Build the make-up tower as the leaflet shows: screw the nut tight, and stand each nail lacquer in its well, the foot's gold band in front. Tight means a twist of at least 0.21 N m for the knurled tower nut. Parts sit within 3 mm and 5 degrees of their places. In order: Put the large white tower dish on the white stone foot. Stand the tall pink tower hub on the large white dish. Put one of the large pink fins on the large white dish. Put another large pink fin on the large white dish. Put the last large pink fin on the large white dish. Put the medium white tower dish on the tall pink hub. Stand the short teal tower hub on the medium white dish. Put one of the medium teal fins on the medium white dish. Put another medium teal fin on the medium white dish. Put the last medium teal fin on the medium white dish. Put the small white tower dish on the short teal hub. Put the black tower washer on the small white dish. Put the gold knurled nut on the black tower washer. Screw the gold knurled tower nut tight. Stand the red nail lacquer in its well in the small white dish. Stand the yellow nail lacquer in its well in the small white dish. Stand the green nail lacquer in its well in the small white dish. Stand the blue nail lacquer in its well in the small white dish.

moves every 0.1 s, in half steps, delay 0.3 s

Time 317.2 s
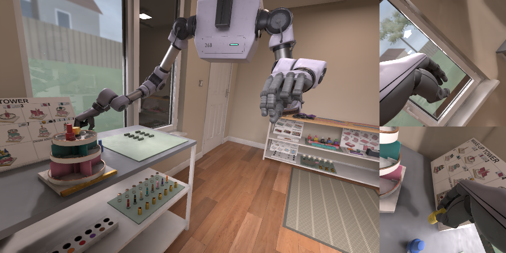C514 R376570459494600496414493450007t515534624i521556626m505557625r488541557l473539552e449503536 L547514347467582453569554547015t515468624i522438625m505438625r489460566l473462560e614516448

R563418447497470500500t504528488i499483493m500488494
R562418445498470497500t504530486i499482492m500487493
R562416445498470497500
R559418442496470498500
R557428439496474498500t505529487
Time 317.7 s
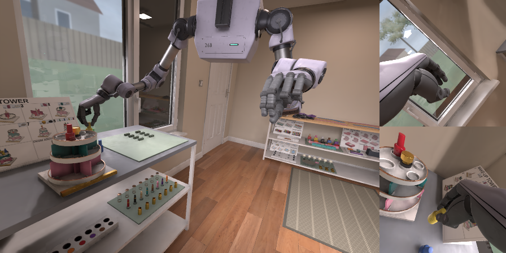C514 R390551447495600493428492431006t515535624i521556626m505556625r488543556l472540551e446498541 L548514347467582453569554547015t515468624i522438625m505438625r489460566l473462560e614516448

R552446422499478498500
R547468409499484498500
R540494395499490498500
R529514400
R520518416500498500500
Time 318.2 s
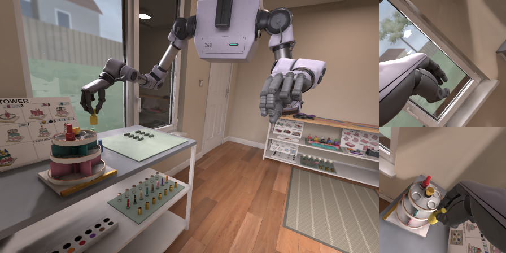C514 R405535428498599490444491418006t515535624i521556626m505556625r488543556l472540551e450507527 L547514347467582453569554548015t515468624i522438625m505438625r489460566l473462560e613516448

R515514442
R506508471
hold
hold
hold
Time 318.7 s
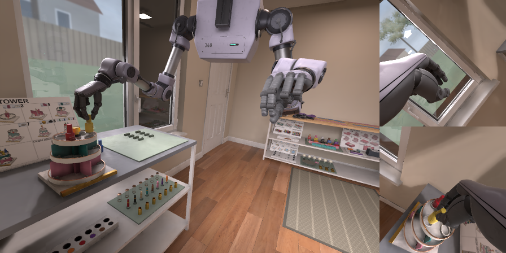C514 R410538410499599490446491417006t515535624i521556626m505556625r488543556l472540551e464516502 L547514347467582453569554547015t515468624i522438625m505438625r489460566l473462560e613516448

hold
hold
R502506499
R503512500503500500500
R503514500
R500512500
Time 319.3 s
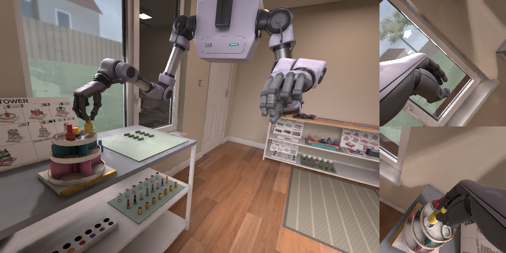C514 R410538410498599490446491417006t515535624i521556626m505556625r488543556l472540551e464516502 L547514347467582453569554547015t515468624i522438625m505438625r489460566l473462560e614516448

R500512500
R500514500
R500516500
R500516500
R500512500
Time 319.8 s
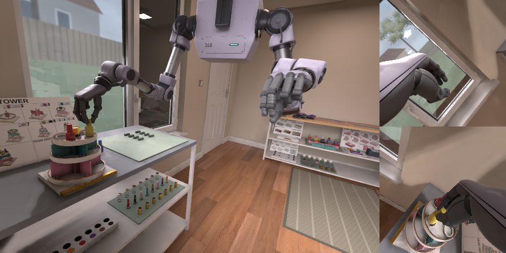C514 R410542410498600491446492416006t515535624i521556626m505556625r488543556l472540551e466516501 L547514347467582453569554547015t515468624i522438625m505438625r489460566l473462560e614516448

hold
R500502500
hold
Rt503523491i499486494m500490495
Rt501508498i500495499m500497499
